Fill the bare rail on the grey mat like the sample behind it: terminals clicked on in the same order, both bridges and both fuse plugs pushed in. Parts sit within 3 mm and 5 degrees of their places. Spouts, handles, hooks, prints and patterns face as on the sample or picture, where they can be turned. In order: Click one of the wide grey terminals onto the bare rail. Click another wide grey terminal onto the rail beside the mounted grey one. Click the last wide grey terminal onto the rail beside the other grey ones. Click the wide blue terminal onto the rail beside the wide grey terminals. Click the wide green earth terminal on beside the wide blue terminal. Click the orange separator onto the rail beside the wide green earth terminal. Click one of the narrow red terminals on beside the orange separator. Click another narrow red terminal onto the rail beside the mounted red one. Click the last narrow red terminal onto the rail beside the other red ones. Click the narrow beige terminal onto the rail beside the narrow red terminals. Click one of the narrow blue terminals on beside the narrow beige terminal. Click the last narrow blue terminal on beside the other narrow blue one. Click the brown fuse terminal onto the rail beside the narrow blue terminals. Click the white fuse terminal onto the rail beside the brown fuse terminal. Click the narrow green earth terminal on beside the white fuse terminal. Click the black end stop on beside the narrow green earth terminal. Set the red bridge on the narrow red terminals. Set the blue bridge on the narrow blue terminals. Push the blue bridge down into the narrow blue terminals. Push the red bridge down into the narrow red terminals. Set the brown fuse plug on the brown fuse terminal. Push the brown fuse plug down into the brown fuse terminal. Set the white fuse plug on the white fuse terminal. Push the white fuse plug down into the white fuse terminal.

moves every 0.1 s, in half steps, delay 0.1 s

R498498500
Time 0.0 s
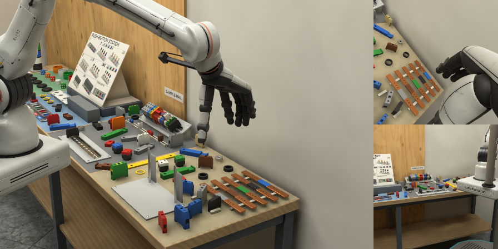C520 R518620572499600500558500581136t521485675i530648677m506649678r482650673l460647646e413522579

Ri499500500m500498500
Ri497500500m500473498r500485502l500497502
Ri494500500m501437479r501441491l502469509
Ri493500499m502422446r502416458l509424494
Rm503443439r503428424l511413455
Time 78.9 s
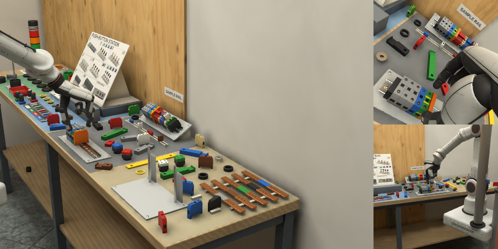C520 R395662708500600501586499552036t520528677i522605678m509564589r486561580l469559572e312552614

R437484592i500503500m500498511r500497509l501497508
R435494595m500500509r500499506l500499505
R437500594500498502500m500501507r500499504l501499503
R437502594r500500503l501500502
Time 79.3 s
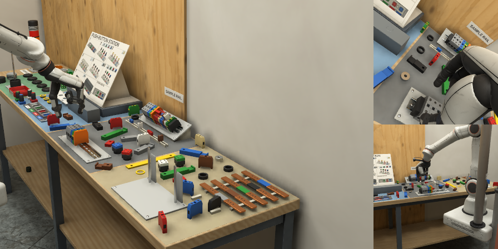C520 R382658728501600500585500552041t522523677i522609678m509561602r486558588l469556580e316552623

R435502595r500500503l501500502
R437502590m500500501l501500502
R438502590502498500500r500500503l500500503
R441506585
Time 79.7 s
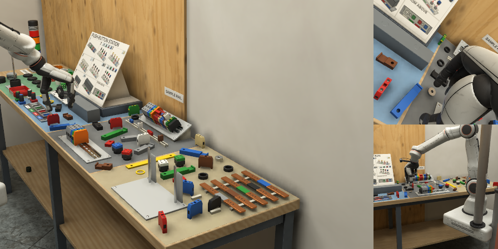C520 R369659748500600499585500553041t522523677i522609678m509562605r486558591l470556582e318555638

R451514573500498502500r500499502
R461520556l501500501
R478522532502498502500
R491522512
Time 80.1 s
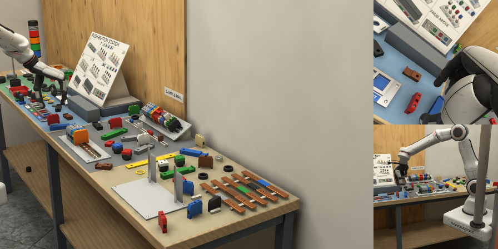C520 R359662764500600499584501554041t522523677i522609678m509562605r486557594l470556585e317559649

R500514500
hold
hold
hold
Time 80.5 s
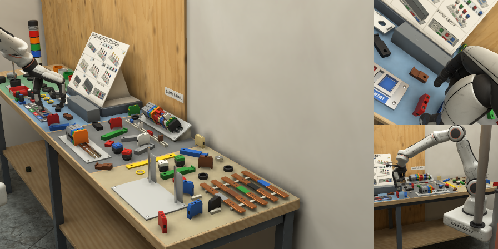C520 R358665765500600500584500554041t522523677i522609678m509562605r486557594l470556585e317560650

hold
hold
R503508495
R505520493
R503528493500498500500
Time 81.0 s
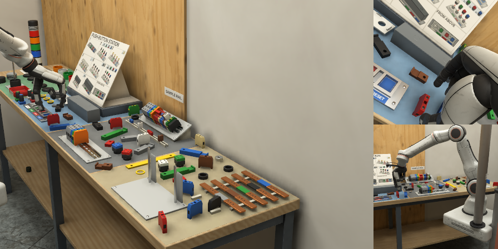C520 R359667764500600500584500554041t522523677i522609678m509562605r486557594l470556585e318560650

R503532495
R503534497
R502532498
R500526498
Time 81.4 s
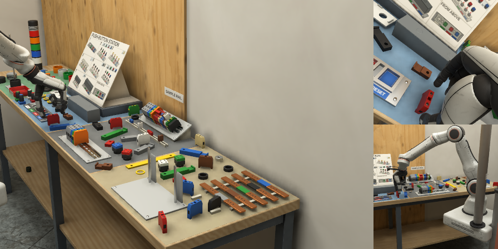C520 R359674764500600499583500555041t522523677i522609678m509562605r486557594l470556585e318561653

R500518498
hold
hold
hold
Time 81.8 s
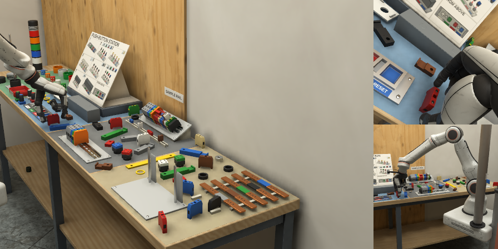C520 R359677764500600500583500555041t522523677i522609678m509562605r486557594l470556585e319562654

R499498496
Rt500504500i500497500
Rt500506500i500495500
hold
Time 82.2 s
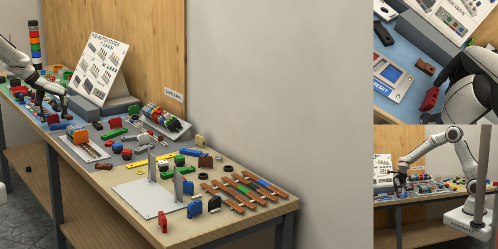C520 R359677764500600500583500555037t522526677i522607678m509562605r486557594l470556585e318562654

Rt500505500i500495500
Rt500504500i500495500
Rt500504500i500495500
Rt500504500i500495500
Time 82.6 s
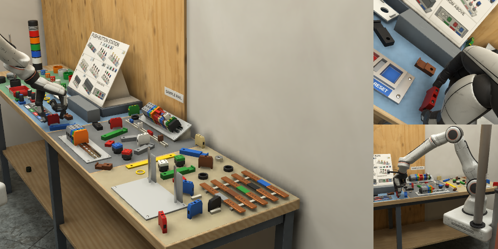C520 R359677764500600500584500555029t522532677i522601678m509562605r486557594l470556585e318562654

Rt500504500i500499500
Rt500508498i500491498m500500498r500500498l500500499
Rt501518496i502481496m500500495r500500496l500500496
R502496498t502526493i503472492r500500496l501500496
R502482498m500500495r500500496l501501496
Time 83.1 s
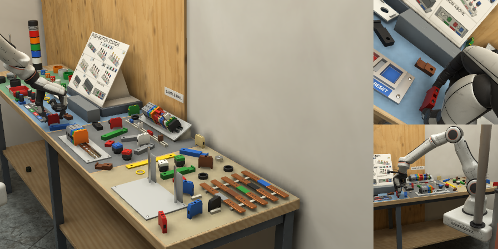C520 R359677764500600500583500555025t521534676i522599678m509562601r486557590l470556582e318562654

R502462498t502527493i503473492m500500496r500500496l501501496
R505436493m500500496r500500496
R511416483i504473493m500500496r500501496l500501497
R524412462m500500496r500501496l500501497
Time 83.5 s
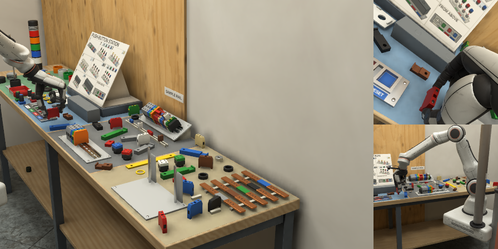C520 R360665762500600500584500555025t521534676i521599678m509562596r486557586l470557577e318559648

R536422443m500500496r500501496l500501497
R549448425m500500496r499501496l500501497
R558470413
R563486406498502500500m500501497r499502498l500501498
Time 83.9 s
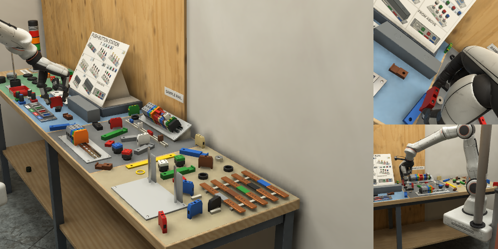C520 R370654747500600500583500555025t521534676i522599678m509562591r486558581l469559574e317554632

R561494406
R561498406
R561498406500502498500m500501499r500502499
R561498406
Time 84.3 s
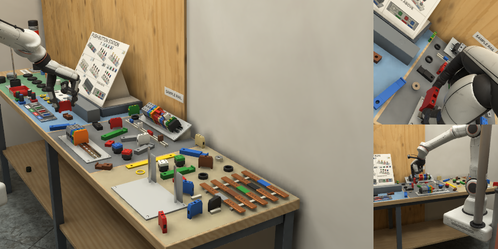C520 R382653727500600500584500554026t521534676i522599678m509563589r486560580l469559573e314552619

R563500406498502498500
R561502408
R560510411498502498500
R555530418
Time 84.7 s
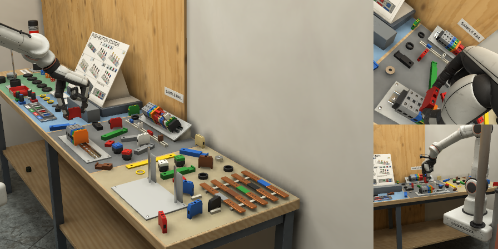C520 R397655705500600500585500553026t521534676i522599678m509564589r486561580l469559572e310552612

R544550433498502498500
R526564459
R507564486
R500550500
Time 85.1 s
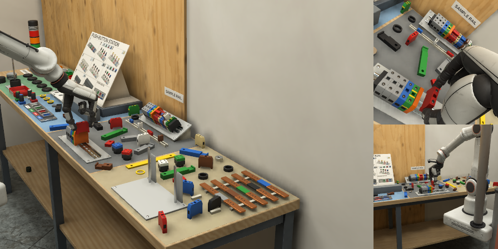C520 R401667698500600499585501553026t521534676i522599678m509564589r486561580l469559572e312552614

R497532503
R498514502
hold
hold
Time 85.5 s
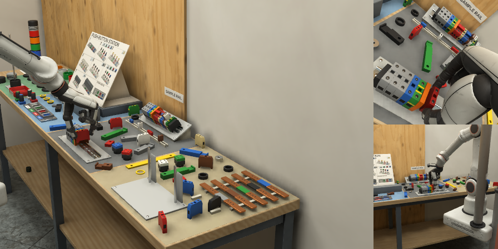C520 R401671698500600499585501553026t521534676i522599678m509564589r486561580l469559572e314552616

hold
R497502503502502502500
R493508506
R493512504
R495512503502500502500
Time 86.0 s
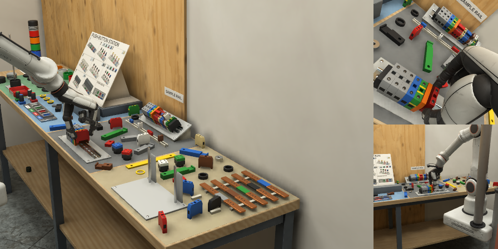C520 R400672699500600500585501552026t521534676i522599678m509564589r486561580l469559572e315552617

R497510503
R498510502
R498512502
R498516500
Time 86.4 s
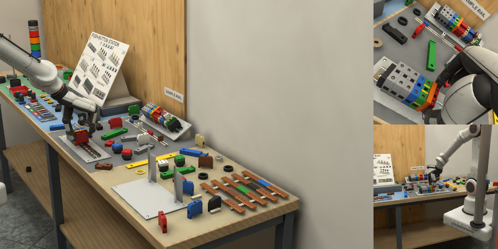C520 R400675700499600501585501552026t520534676i522599678m509564589r486561580l469559572e316552618

R498518500
R498520498
R498520498t505527493
hold
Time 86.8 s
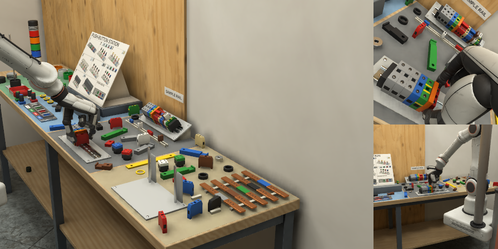C520 R400676700500600501585500552026t520534676i521598678m509564589r486561580l469559572e317552619

hold
R498522498t505536490i505465489
R498524498t505538489i506463488
R498526498t505538488
R498528498i506463487
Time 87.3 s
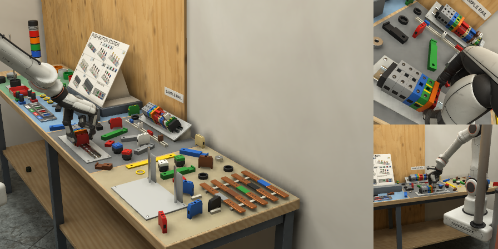C520 R400676700500600501585500552026t519534676i522598678m509564589r486561580l469559572e317552619

hold
hold
hold
R497512497t506537489i506465489
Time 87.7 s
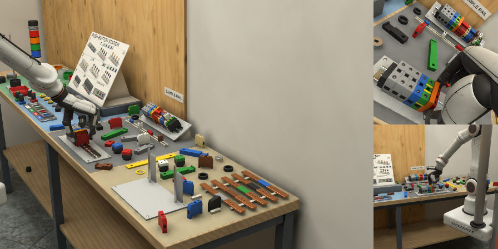C520 R400677701500600501585500552026t519534676i521598677m509564589r486561580l469559572e317552619

R497498497t506534491i506468490
R499494496t505532492i505469491
R497494497t504531492i504470491
R498494498t503529492i503471491
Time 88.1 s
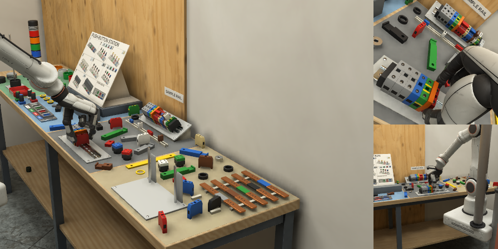C520 R400676700499600501585501552026t520534676i521599678m509564589r486561580l469559572e316552619

Ri504471492
Rt504528493
Ri505472492
Rt503521495i504479495
R500498498t501507499i501493499
Rt500499500i499500500
R498484500i499501500
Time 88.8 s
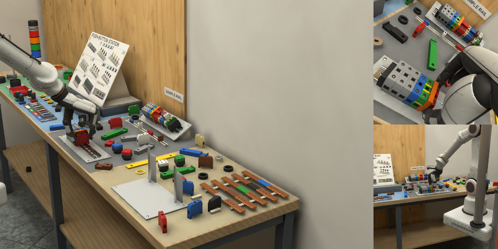C520 R400676700499600501585500552027t520534677i521600678m509564589r486561580l469559572e316552619

R500466502t499498500i499501500
R507442513t500498500i500501500
R515432531500502500500t500494500i500505500m500499503r500499502l500499502
R530442559498504500500t501491500i501508500m500499508r500496505l500499504
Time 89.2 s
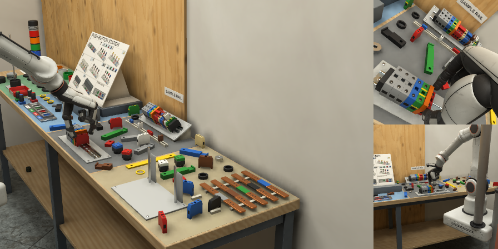C520 R401667702499600501585500552030t520531677i520602678m509564589r486561580l469559572e314552616

R541460579498506500500t501493500m500497511r500497509l500498504
R546480592500506500500t501496500m500498510r500499506l501498508
R548492596500506498500t501499500m500500508r500500504
R548498596500506498500m500501505r500500503l500500504
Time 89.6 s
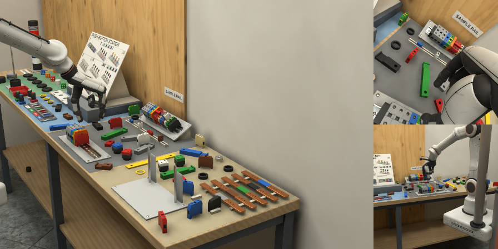C520 R411659722499600499588501548040t521524677i521609678m509561602r486558588l469556581e325554630

R548500596502508498500m500501503r500500503l501500502
R546502592503508497500r500500503l501500502
R545506588502506498500m500500501r500500503
R539512573502504498500r500500503l500499502
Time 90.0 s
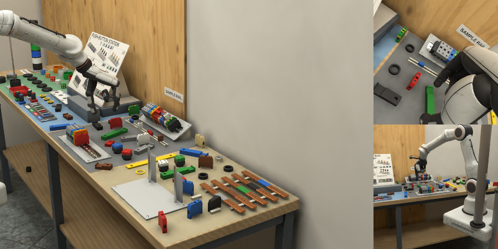C520 R420660740499600499590502543041t521523677i521609678m509562605r486558591l470556583e336562647

R531516556
R518518533503502497500r500500501
R507518515l501500500
R503512503
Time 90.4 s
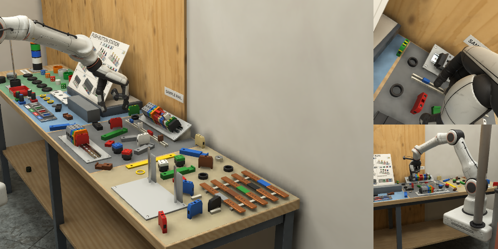C520 R426664751499600499591501542041t521523677i521609678m509562605r486557594l469555585e341567654

hold
hold
hold
R499510496
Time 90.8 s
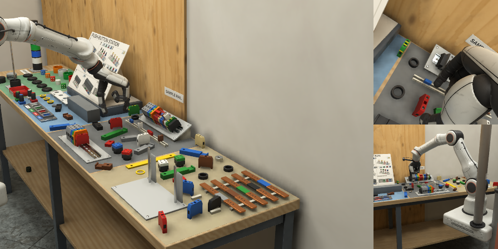C520 R426665751500600500591500542041t521523677i521609678m509562605r486557594l470556585e341567654

R501520496500498500500
R501530496
R501532496502498500500
R499534496
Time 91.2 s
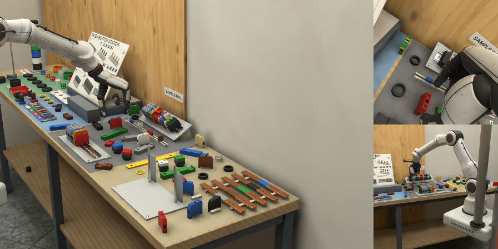C520 R427670751500600500590500543041t521523677i521609678m509562605r486557594l470556585e342568655

R500532498
R500526498
R500518498
R500508498
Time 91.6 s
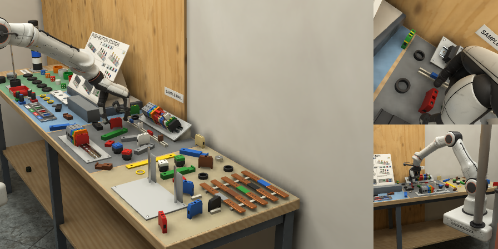C520 R427677751500600500590500543041t521523677i521609678m509562605r486557594l470556585e343570657

hold
hold
hold
Rt500506500i500494500
hold
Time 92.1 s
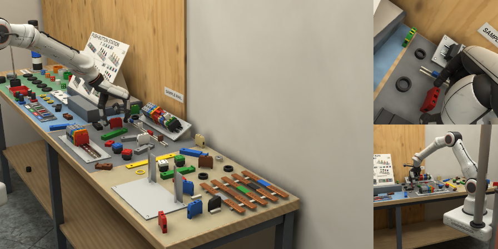C520 R427677751500600500590500543039t521524677i521608678m509562605r486557594l470556585e343570657

Rt500506500i500494500
Rt500505500i500494500
Rt500504500i500494500
Rt500504500i500494500
